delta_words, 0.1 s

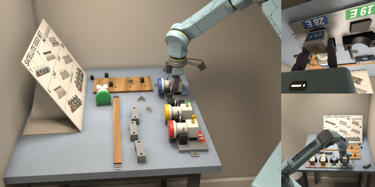R 133 636 1181, 0 100 0, 8 0 -100, 43. Base. Camera 692, 0 49 87, 100 1 0

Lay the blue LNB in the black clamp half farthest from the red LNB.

R down 1 near 1 open 15 B500500500
